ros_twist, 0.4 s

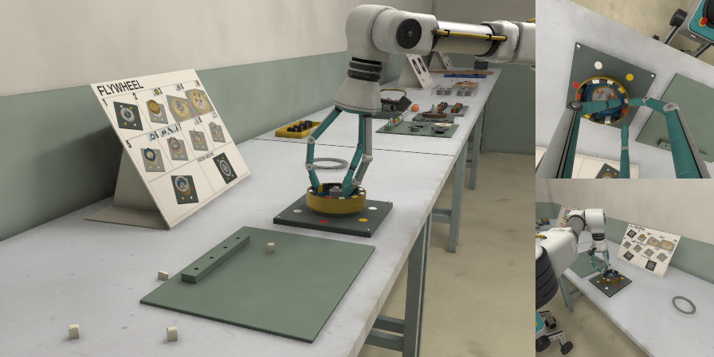R 489 -369 69, 15 5 -99, 15 99 7, 39, tips 0 -15 199, 13 8 200, -40 23 199. Base. Camera 207 598 356, 39 -88 -26, -91 -41 0

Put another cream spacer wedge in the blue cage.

twist: {linear: {x: 0.016, y: 0.040, z: 0.016}, angular: {x: 0.00, y: 0.00, z: 0.03}}
gripper: {position: 0.038}
thumb: {thumb_x: 0.000, thumb_y: 0.000, thumb_z: 0.000}
index: {index_x: 0.000, index_y: 0.000, index_z: 0.000}
middle: {middle_x: 0.000, middle_y: 0.000, middle_z: 0.000}
cmd_vel: {linear: {x: 0.000, y: 0.000}, angular: {z: 0.000}}
